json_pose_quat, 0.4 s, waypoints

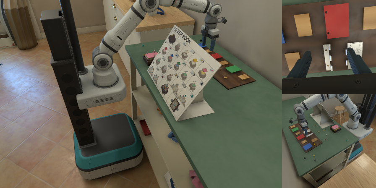R 707 -80 937, 7 -2 -100, 7 -100 2, 69. Base. Camera -38 -1033 1506, 23 73 -64, 95 -31 -1
{"arm": {"position": [0.707, -0.080, 0.937], "rotation": [0.010, 0.999, 0.035, 0.037], "gripper": 0.069}, "base": [0.000, 0.000, 0.000]}

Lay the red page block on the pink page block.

{"arm": {"position": [0.746, -0.099, 0.898], "rotation": [0.003, 0.998, 0.042, 0.036]}}
